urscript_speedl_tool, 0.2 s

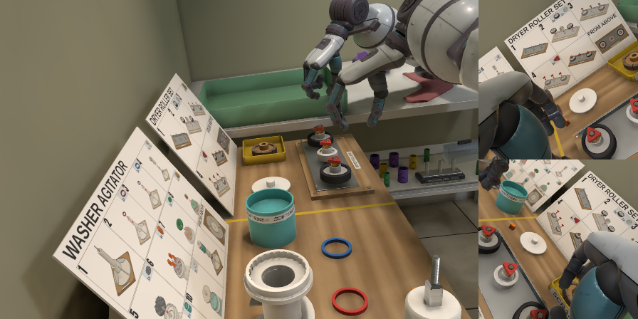R 188 368 1164, -5 100 -3, -86 -6 -51, 14, tips 24 34 134, 26 83 135, 9 54 93. L 220 346 900, -7 100 0, 100 7 -6, 42, tips 22 -27 154, 34 -89 154, 9 -89 155. Camera 502, -6 41 91, 99 13 0

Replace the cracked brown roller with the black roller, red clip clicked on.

halt
